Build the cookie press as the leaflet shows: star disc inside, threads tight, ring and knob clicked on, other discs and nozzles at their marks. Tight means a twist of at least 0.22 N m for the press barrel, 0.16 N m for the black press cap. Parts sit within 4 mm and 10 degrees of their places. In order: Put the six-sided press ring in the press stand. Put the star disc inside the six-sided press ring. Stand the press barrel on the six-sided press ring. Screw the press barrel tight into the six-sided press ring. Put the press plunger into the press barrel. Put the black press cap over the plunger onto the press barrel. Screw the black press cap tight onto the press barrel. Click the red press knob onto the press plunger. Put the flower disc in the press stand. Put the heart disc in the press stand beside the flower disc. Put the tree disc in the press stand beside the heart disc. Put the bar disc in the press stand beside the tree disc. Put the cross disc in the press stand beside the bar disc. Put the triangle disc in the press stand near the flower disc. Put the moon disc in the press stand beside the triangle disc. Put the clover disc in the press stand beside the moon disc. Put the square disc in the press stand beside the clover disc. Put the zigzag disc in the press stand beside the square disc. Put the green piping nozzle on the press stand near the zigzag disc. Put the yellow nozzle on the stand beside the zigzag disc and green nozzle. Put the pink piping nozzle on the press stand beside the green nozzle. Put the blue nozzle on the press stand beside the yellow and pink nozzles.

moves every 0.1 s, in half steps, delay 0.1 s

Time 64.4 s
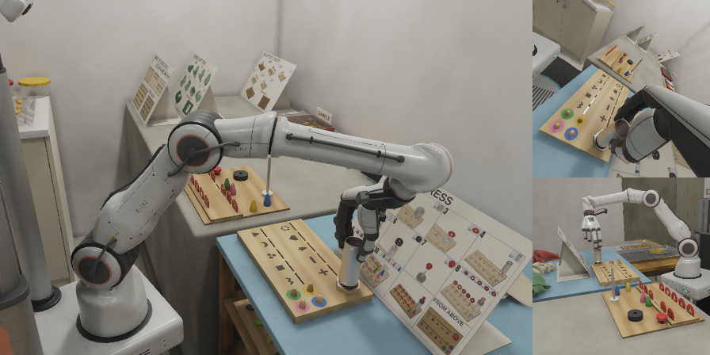C526 R559640453499600499464501593037t522536677i534594679m509594678r486561579l469559572e473572437

R496502511487500495500
R496502511487500495500
R497502508491498495500
R495502504
R496504502499500498500
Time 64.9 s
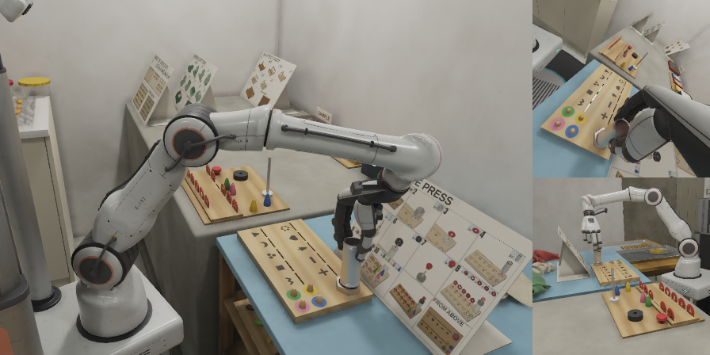C526 R559641455503599489463511592037t523536677i534594679m509594678r486561579l469559572e470570440

R497500503
R496498502503500501500
R498498496505500502500
R500500491508500503500
R502500490511500504500
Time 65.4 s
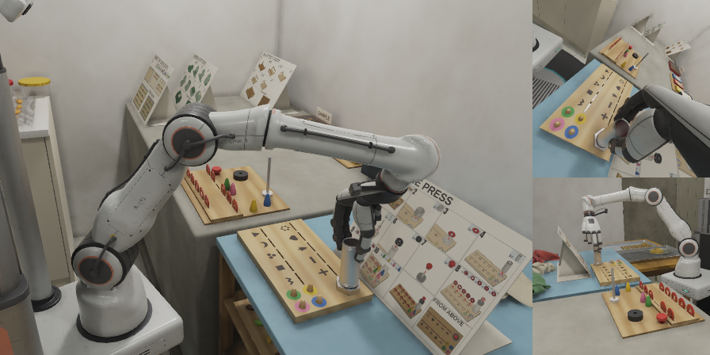C526 R558642455503600492463509593037t523536677i534594679m509594678r486561579l469559572e471571439

R502502490511500504500
R500502491
R500502496503500501500
hold
hold
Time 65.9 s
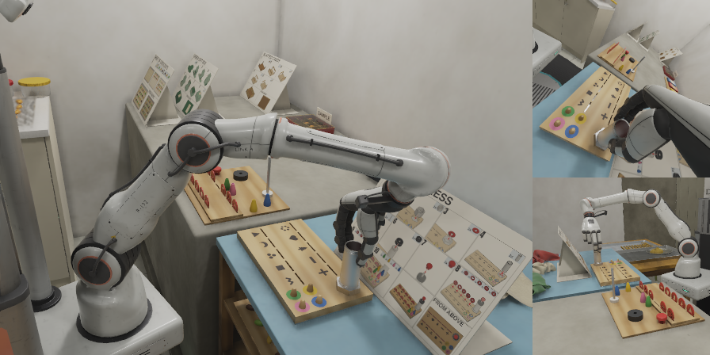C526 R559643453500600498463502593037t523535677i534594679m509594678r486561579l469559572e473572437

R498500501500514500500t501520495i497487496m500494498
R498500501500530500500
R497500499500548500500
R497500499499566498500
R499500498500580496500
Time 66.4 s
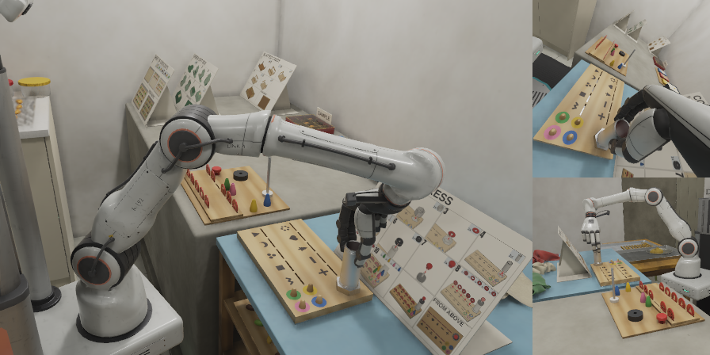C526 R559643453498600497491502600037t521535677i533594679m509594678r486561579l469559572e464567437

R499500498500588496500
R499500498500588496500
R498500496500582496500
R497500497498578496500
R497500499498570496500
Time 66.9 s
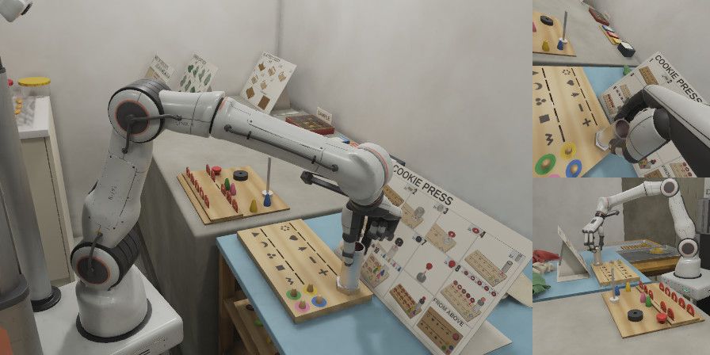C526 R559643453497600499565503576037t521536677i533594678m509594678r486561579l469559572e441557441

R497500499498558495500
R497500497497552497500
R497500497497550499500
R499500498497550499500
R497500499497548499500
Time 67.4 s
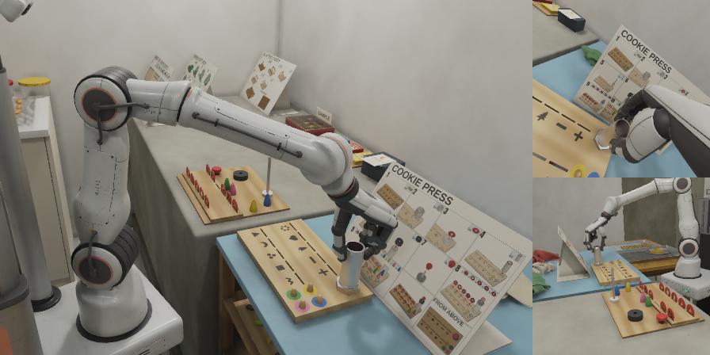C526 R559643453497600500595503531037t521536677i533594678m509595678r486561579l469559572e429555443

R497500499497546499500
R497498499497546499500
R497498499497546499500
R497500499498550501500
R497498499496552502500
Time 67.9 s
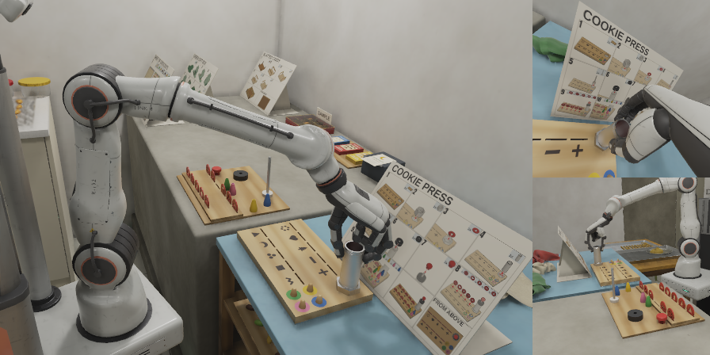C526 R559643453498600501599502487037t521536677i533594679m509595678r486561579l469559572e426555444

R497498499496552502500
R497498499498554501500
R497498497498568501500
R497498497497582503500
R497498499497588503500
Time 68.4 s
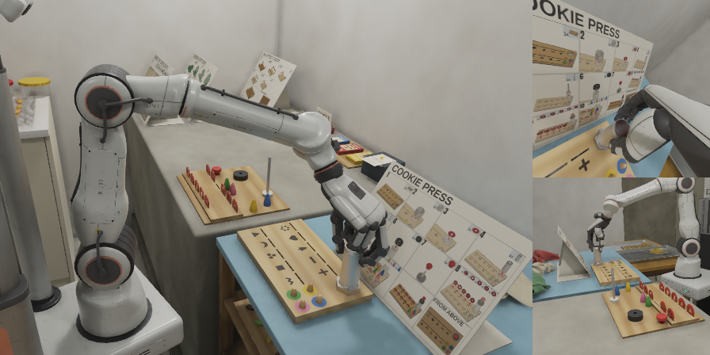C526 R559643453499600502576502434037t522536677i533594679m509595678r486561579l469559572e434556447

R497498499497592503500
R497498499499594503500
R497498499499594503500
R497498499500594504500
R498498501500590504500
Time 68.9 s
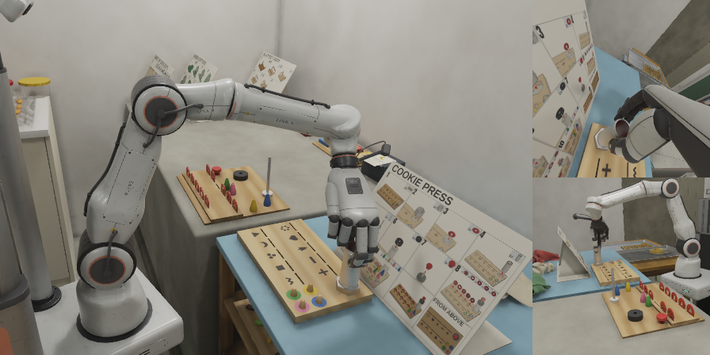C526 R559643453501600501497501400037t522536677i533594679m509594678r486561579l469559572e459564455

R497498499502584504500
R496498500502576504500
R496498502502562504500
R498498501502542504500
R496498502503520503500
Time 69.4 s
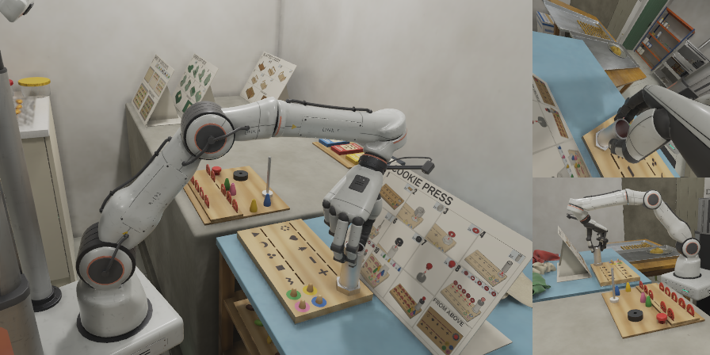C526 R559643453500600500433500426037t522536677i533594679m509594678r486561579l469559572e477576457

hold
R496498502
hold
R496498502500498500500t501514497i499491497m500495498
R498498501498494501500t500504499i500497499m500499499
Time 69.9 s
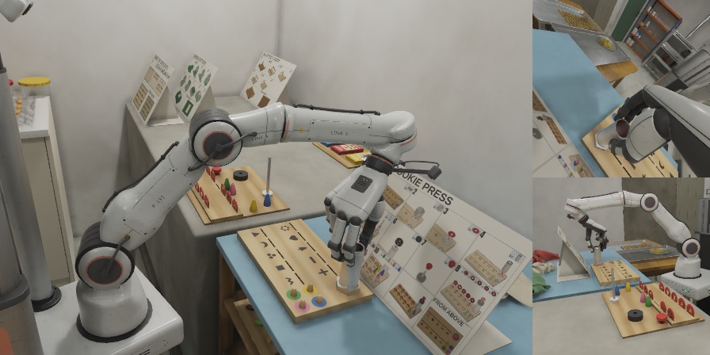C526 R559643453500600501429500430037t522536677i533594679m509594678r486561579l469559572e478577457

R501498502498490501500t500499500i500501500m500501500
R501498502498486501500t500498500i499501500m500501500
R498498501500476500500t500498500i499501500m500501500
R497498497504458498500t500497500i500501500m500502500
R497498497505442496500t500494500i500507500m500506500r500499502l500499502
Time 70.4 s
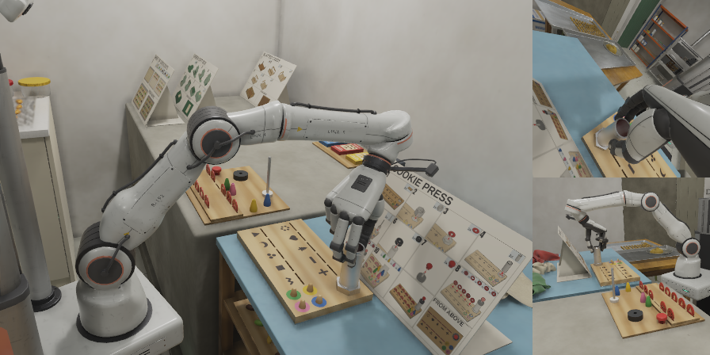C526 R559643453499600500441499419043t522534677i533598679m509597678r486561579l469559572e474574457

R497498499508428494500t500492500i500510499m500509500r500498506l501498505
R497498499509422496500t500495500i500507499r501495507l502496506
R498498496512414497500r500498508l501498507
R499498498513406499500r500500505
R498498496513400499500r500501505l500501504
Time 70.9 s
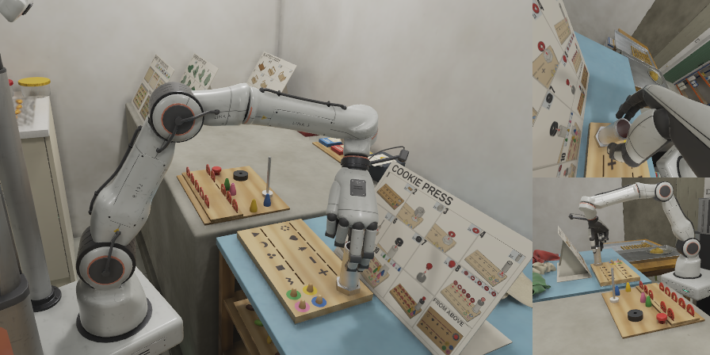C526 R560644454496600509510509401059t522526677i533606678m509606678r486557589l470556580e452561452

R499498498512400501500r500500503l501500503
R500498500510404502500r500500503
R500498500506412499500r500499502l500499502
R500496500504418498500
R500496500503426497500
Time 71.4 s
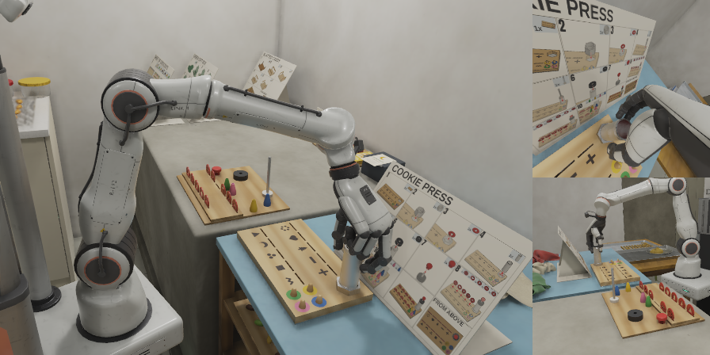C526 R559644454483598508583519447059t522526677i534606678m509606678r486557593l470555584e438557446

R500498500503432497500
R497498499503436497500
R498498501503436497500
R498498501502438499500
R500500500502438499500
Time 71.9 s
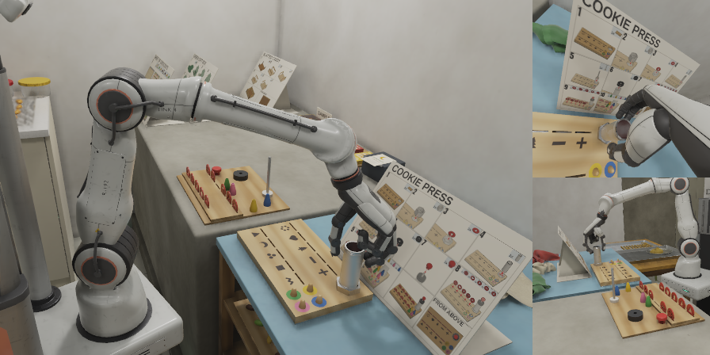C526 R559644454481598497598519508059t522526677i534606678m509606678r486557594l469555585e437556444

R498500501502436499500
R497500499502434499500
R497500499503432501500
R498500501503432501500
R498498501503428501500
